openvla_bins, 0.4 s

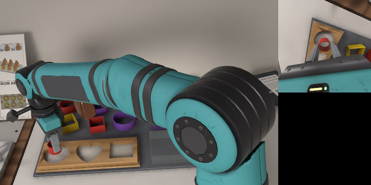R -252 151 980, 6 82 57, -54 -45 71, 37. Camera 734, -6 -82 -57

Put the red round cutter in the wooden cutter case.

129 138 136 128 128 128 64
